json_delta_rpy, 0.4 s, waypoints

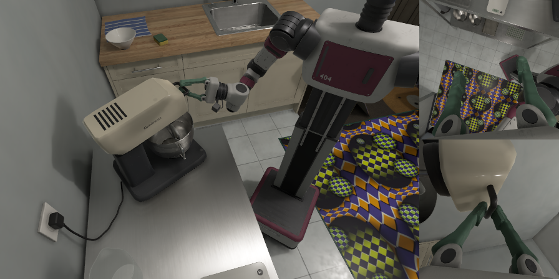R 314 -469 320, 58 -77 26, -28 10 95, 10. L 248 295 588, 42 -14 -90, -23 -97 4, 100. Camera 846 -19 878, -52 -34 -78, -52 85 -2

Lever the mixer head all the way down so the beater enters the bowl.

{"right": {"position": {"x": -5.0, "y": 0.5, "z": -35.6}, "rotation": {"roll": -0.8, "pitch": -2.8, "yaw": 0.0}, "grip": 0.36}, "left": {"position": {"x": 2.1, "y": -0.4, "z": -0.2}}}
